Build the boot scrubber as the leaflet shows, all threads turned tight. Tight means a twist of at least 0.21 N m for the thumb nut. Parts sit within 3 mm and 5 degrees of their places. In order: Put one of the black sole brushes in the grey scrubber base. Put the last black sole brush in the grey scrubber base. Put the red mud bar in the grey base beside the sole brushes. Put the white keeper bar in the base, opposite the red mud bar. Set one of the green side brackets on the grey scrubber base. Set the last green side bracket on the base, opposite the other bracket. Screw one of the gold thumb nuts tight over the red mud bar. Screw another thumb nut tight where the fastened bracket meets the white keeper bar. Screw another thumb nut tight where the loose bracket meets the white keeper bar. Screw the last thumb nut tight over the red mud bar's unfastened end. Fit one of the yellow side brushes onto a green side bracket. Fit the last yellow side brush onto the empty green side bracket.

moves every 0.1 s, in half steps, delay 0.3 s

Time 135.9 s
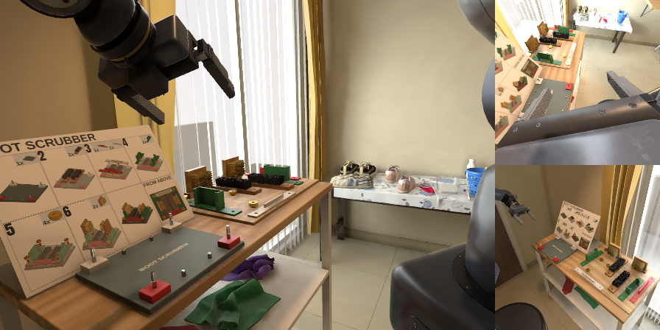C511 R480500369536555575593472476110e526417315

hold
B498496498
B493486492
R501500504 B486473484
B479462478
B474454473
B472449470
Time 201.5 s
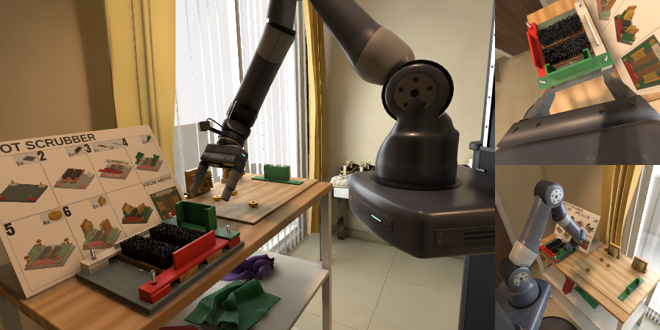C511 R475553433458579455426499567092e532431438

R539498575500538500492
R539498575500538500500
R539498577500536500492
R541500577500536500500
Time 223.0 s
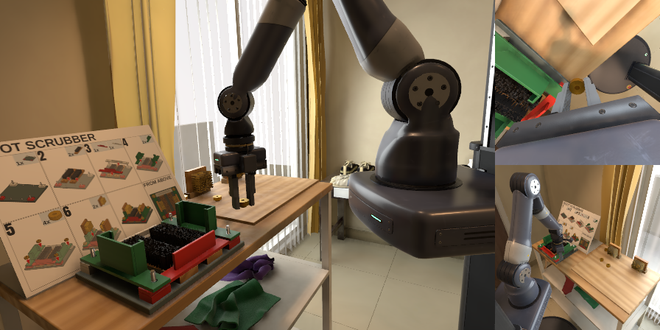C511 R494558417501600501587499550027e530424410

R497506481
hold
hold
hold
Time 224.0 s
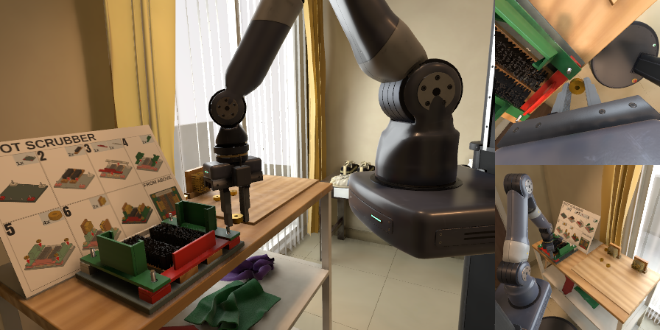C511 R491560402501600500587499550027e527426402

hold
R500500502
R491502509
R481504515
R479504517
R482504513
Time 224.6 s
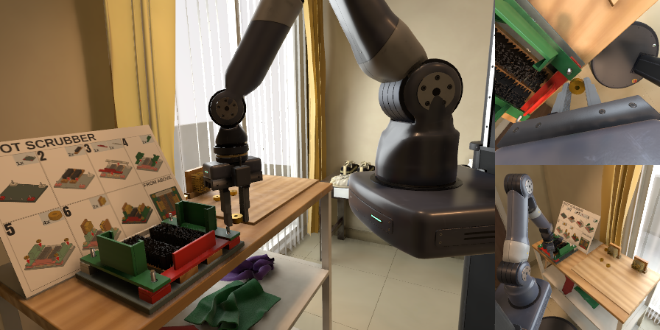C511 R491560402501600500587499550027e527426402

R491504507
R500506502
R502508502
R500508502
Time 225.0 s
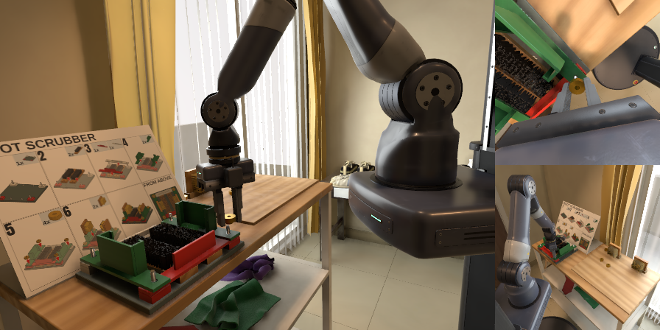C511 R486562405501600500587499550027e524428404

R500510500
R500512500
R502514500
hold
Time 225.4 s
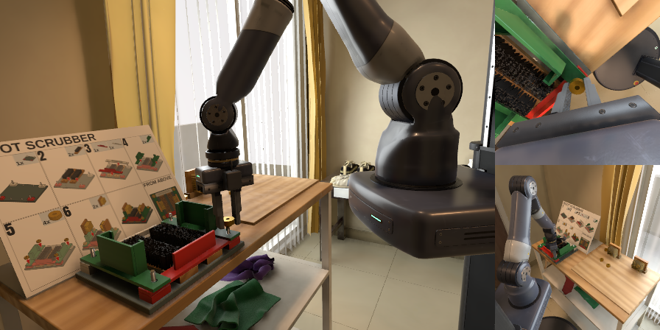C511 R486563406501600500587499550027e523429404

hold
hold
R502502500
R502492500
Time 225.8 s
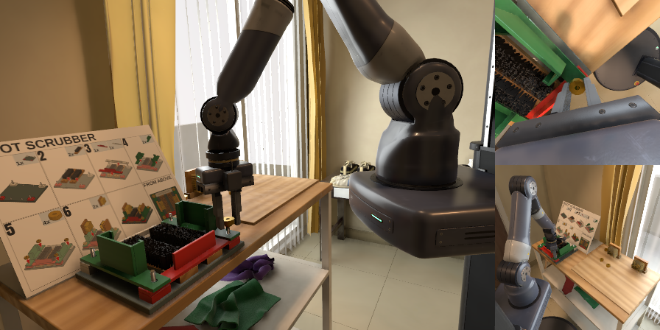C511 R486563406501600500587499550026e522429404

R502484500
R502478500
R500476500
R500480498
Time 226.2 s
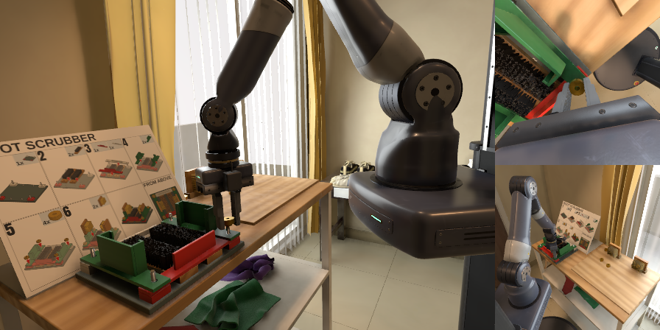C511 R486563406501600500587499550026e523429404

R505492491506500503500
R511504483513500506500
R513508480515500508500
R511508479513500508500
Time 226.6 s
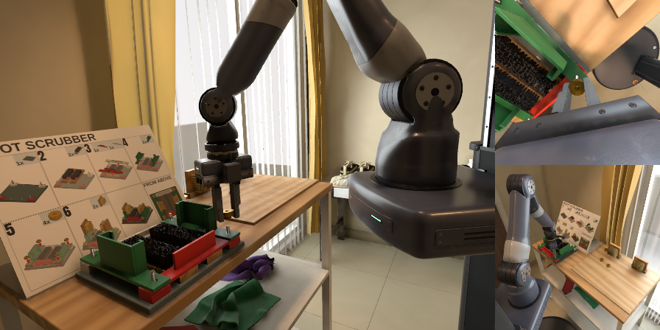C511 R486559405501600500587499550026e526426404

R506506487507500505500
R503502496
hold
hold
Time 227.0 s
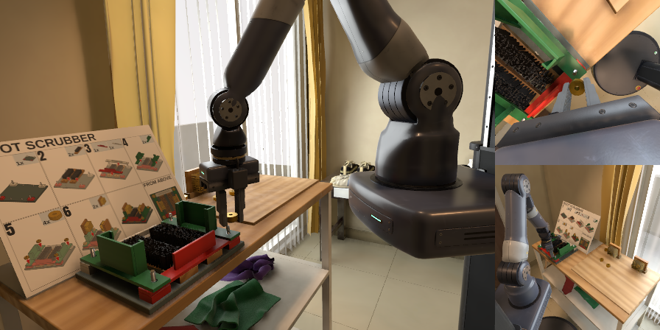C511 R488560401496599511587499549026e527426397

R496502514502500500500
R488506526
R488506526
R491504521
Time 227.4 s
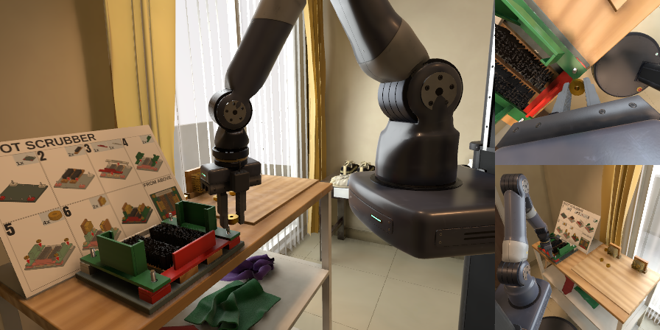C511 R488561401495599511587499549026e527426398

R496504512
R499508504
R502508500
R502506502
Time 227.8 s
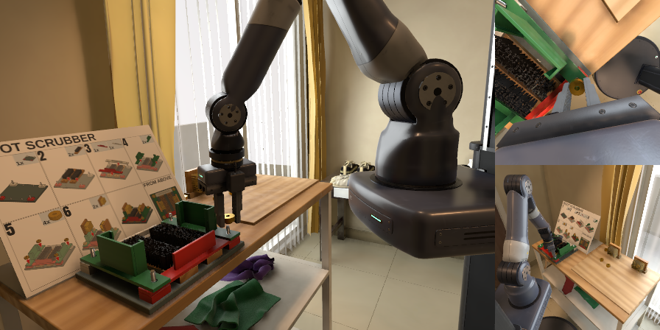C511 R486562406495599511587498549026e524428400

hold
R500500502
hold
R498500500
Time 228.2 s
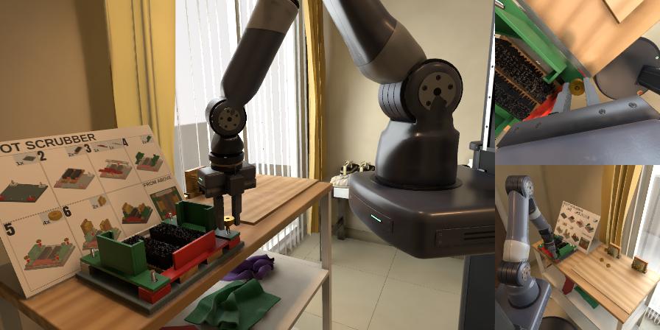C511 R486564406495599512587498550026e523428400

R498502498
hold
R502502498
R505502497
R504504499
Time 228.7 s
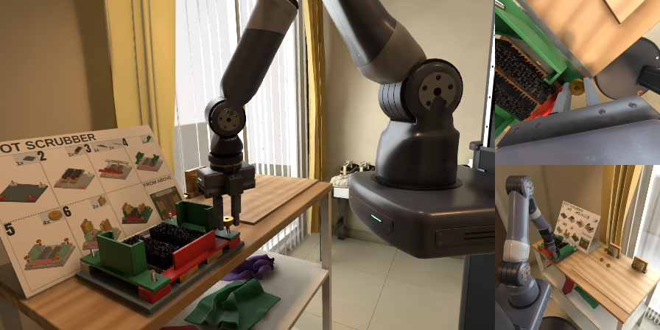C511 R485564406495599512587498549026e523429400

R504504501
R503500505
hold
R503500505
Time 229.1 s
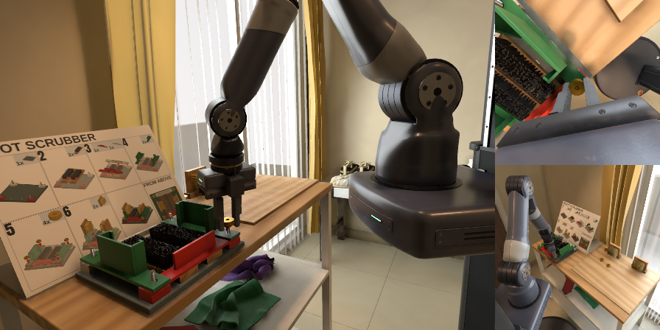C511 R486564406495599512587498549026e523429400

R502502502
R502504502
R502504502
hold
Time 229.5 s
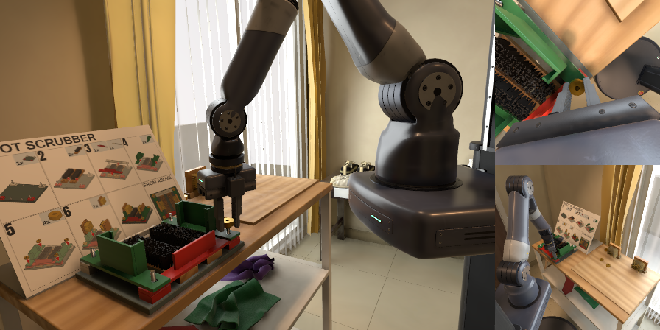C511 R486564406495599511587499550026e522429400

hold
hold
R502500502503466496500
R502500502505438493500
R502504502503454494500
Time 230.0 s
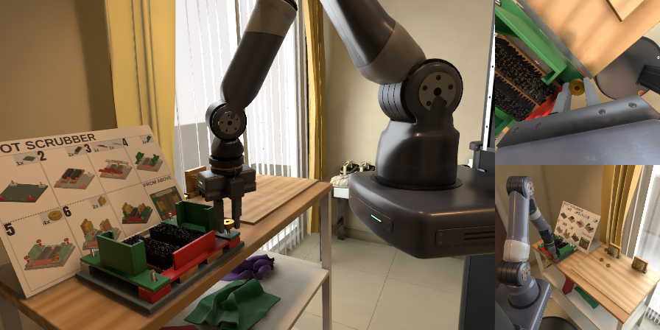C511 R486565406495599511587499549026e522429400

R500508502502480498500
R500508502
R500506502500508502500
R502502502497546506500
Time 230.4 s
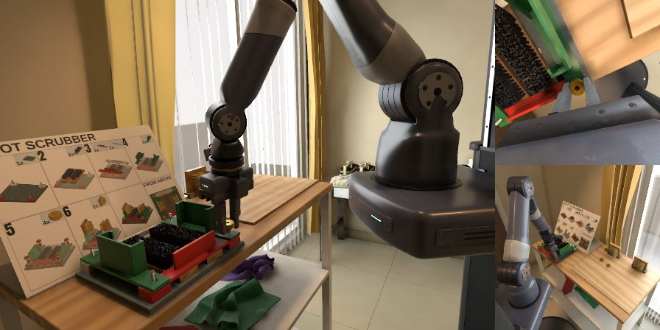C511 R486566406495599512568495573026e521430400

R500500502495586509500
R500500502494608513500
R502500502494614515500
R502500502494614515500
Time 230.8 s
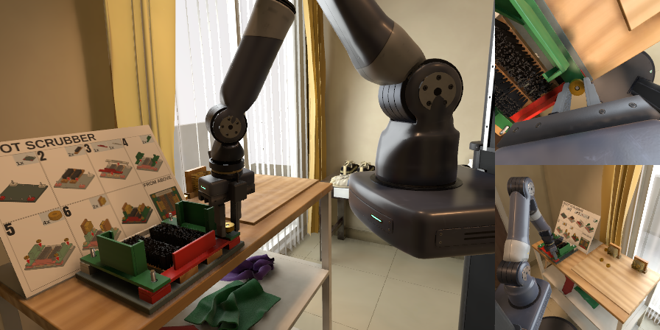C511 R486567406495599512582497557026e520431400

R502498502493610517500
R502500502493610517500
R504500503495614517500
R504500503496614516500
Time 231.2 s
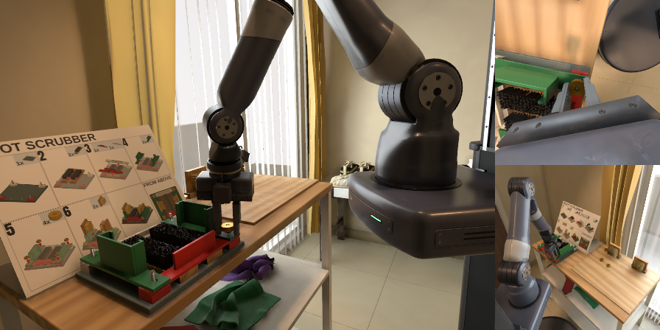C511 R485567406497599512595507469026e520431400

R504500503496614516500
R504502503496614516500
R504502501496612514500
R504502501496614514500
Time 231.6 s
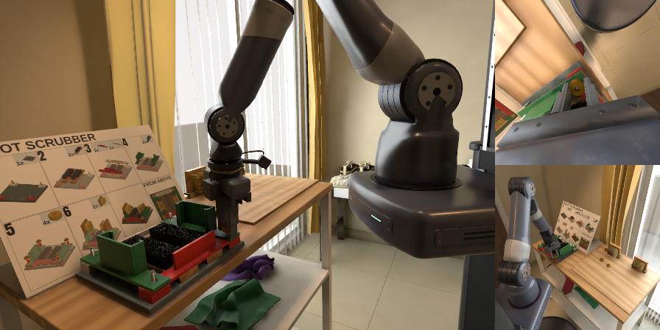C511 R485567406496599511540512409027e520431400

R504502501496614514500
R504502501494612513500
R504502499494610513500
R504502499494612513500
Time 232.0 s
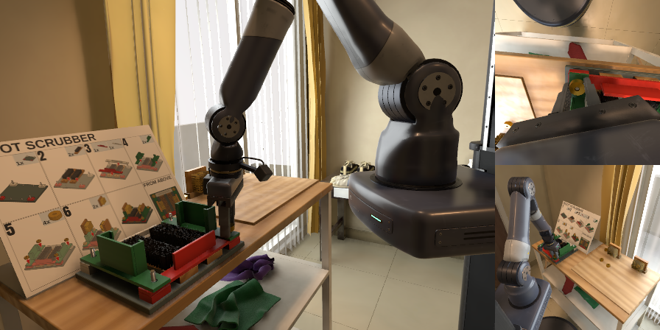C511 R485567406495599511458508410026e520431400

R502500498492612513500
R502500498492612515500
R502500498491612517500
R502500498491612517500
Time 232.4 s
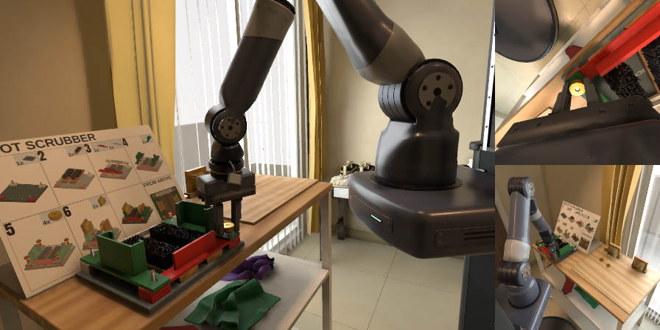C511 R485567406496599513405500469026e520431400

R502500498493614519500
R502502498495612517500
R502502500496606516510
R500502500498568512500
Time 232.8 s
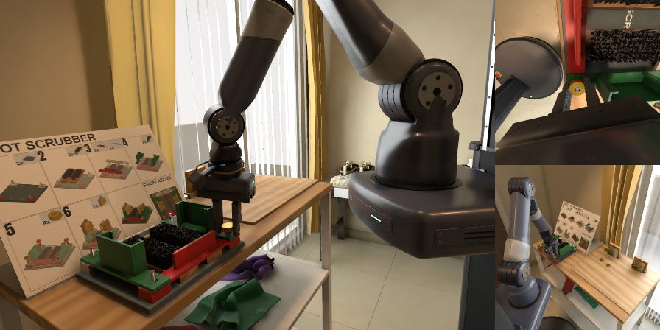C511 R486567406497599511408493539026e520431400

R500502500501528508500
R500504498501508504500
hold
hold
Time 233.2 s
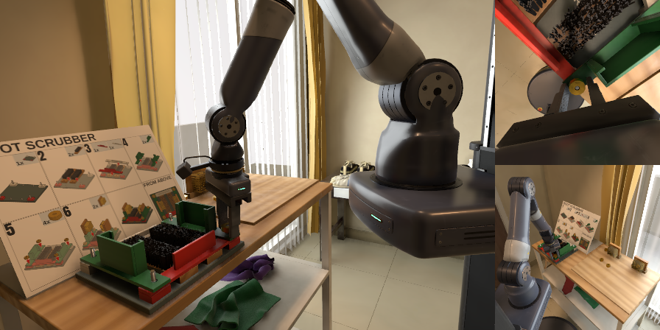C511 R486567406495599511449488585036e521431400

hold
hold
R498504498503454494500
R498504498505408491500
R500504500506390487500
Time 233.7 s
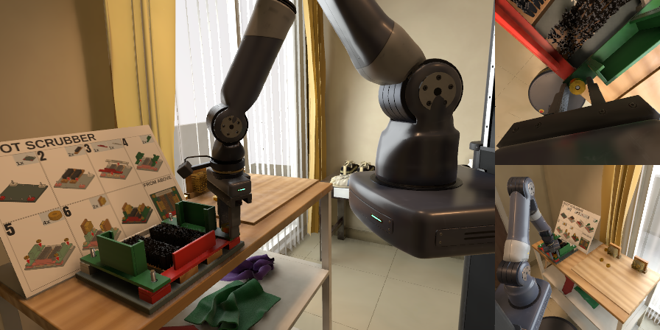C511 R486567406495599512449487585036e521431400

R504504503508390487500
R502502502508388487500
R504502503508388487500
R502502502506390487500
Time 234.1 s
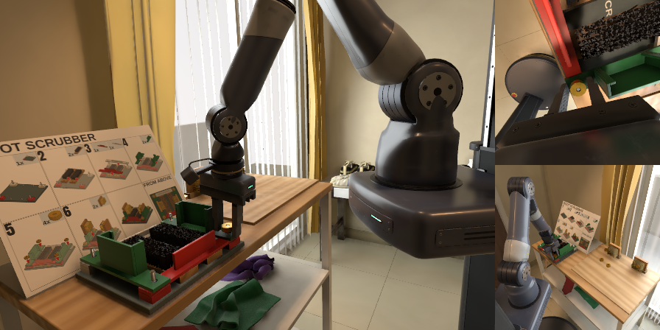C511 R485567406495599511408491538036e520431400

R502500502506388487500
R499500504508390489500
R500500502508388489500
R502500500506390487500
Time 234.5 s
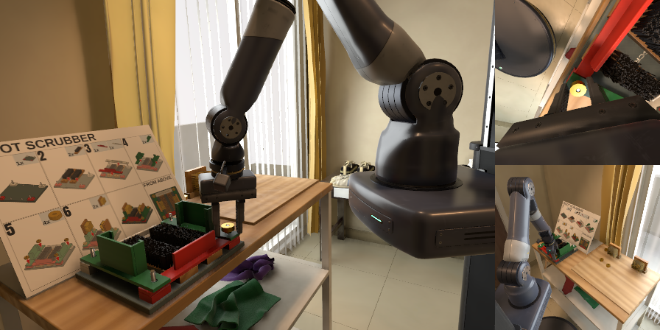C511 R486567406495599511406499466036e520431400

R502500500506390487500
R504498503508390487500
R509500505508390485500
R513500510511388483500
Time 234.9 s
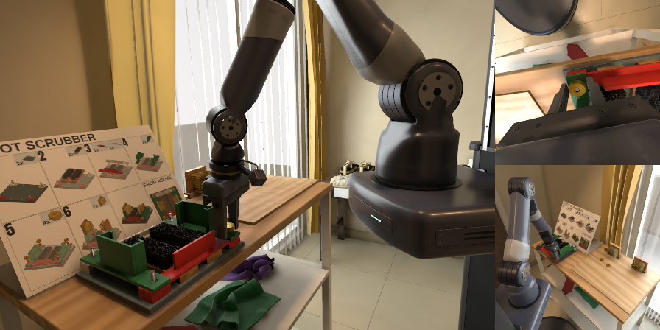C511 R485567406494599511472509404038e520431400

R518502515511386483506
R522502518513386482500
R518502513513386482500
R506500503508388485500
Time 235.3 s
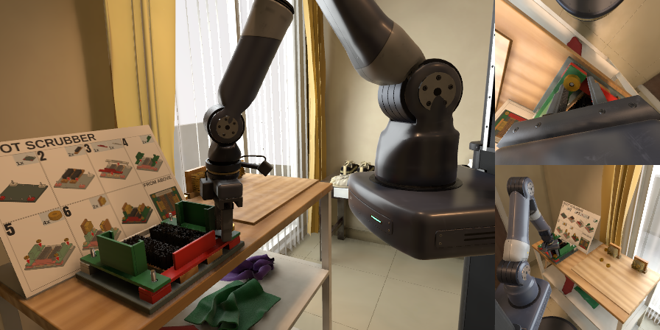C511 R483567404492599510551512415038e520431400

R500498500508388487500
R500498502508388487500
R500500502508388487500
R500500500506388487500
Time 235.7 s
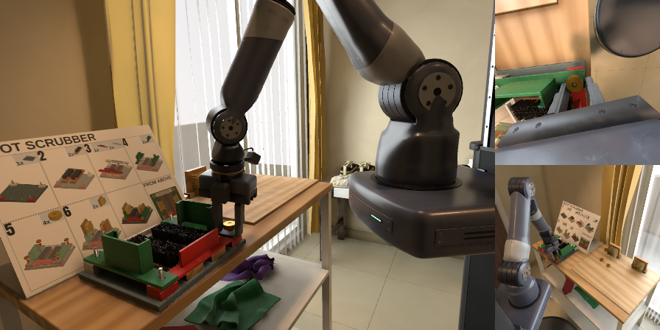C511 R486567406496599511598506482036e520431400

R496498499506390489500
R492498499505390491500
R490496498505396491463
R490496496503434494500
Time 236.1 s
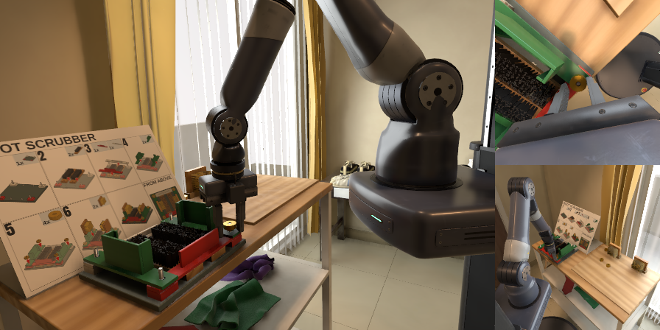C511 R487567406496599512579495561037e520431400

R487496492500474502500
hold
R489496490500496502500
hold
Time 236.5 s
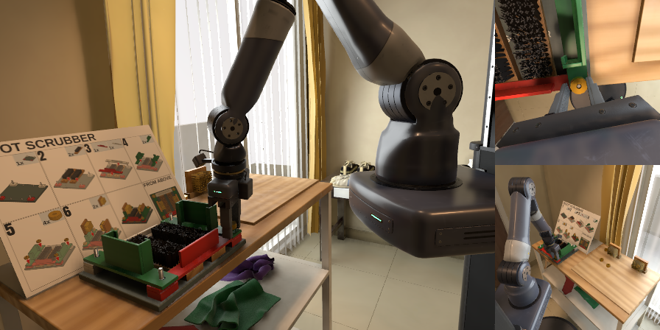C511 R487568407497599512533490594035e520431401

hold
hold
hold
hold
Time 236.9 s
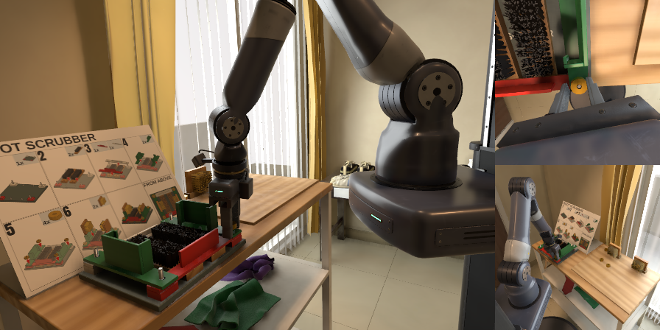C511 R487568407495599511532491594034e520431401

hold
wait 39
R489498490502504502500
R489498490499542506500
R489498490498584512500
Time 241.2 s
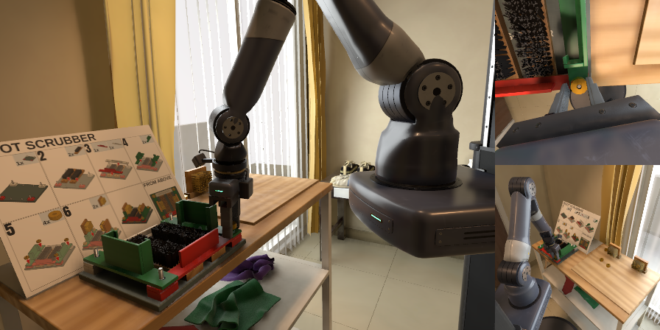C511 R487567407495599511532491594034e520431401

R489498490496604514500
R490498488496610516500
R485500490496612516500
R489500490494610515500
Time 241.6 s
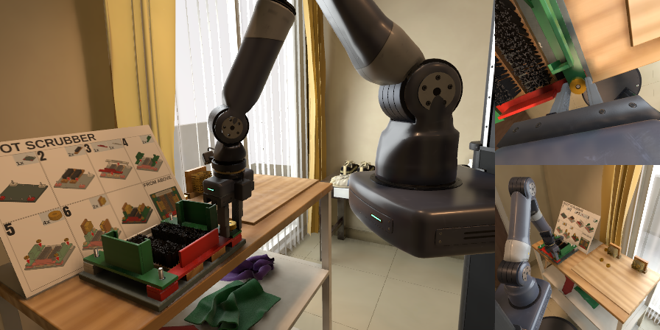C511 R487567407496599511568494574030e520431401

R491500493491612517500
R493500493491614517500
R495500493493614519500
R497502493495612519500
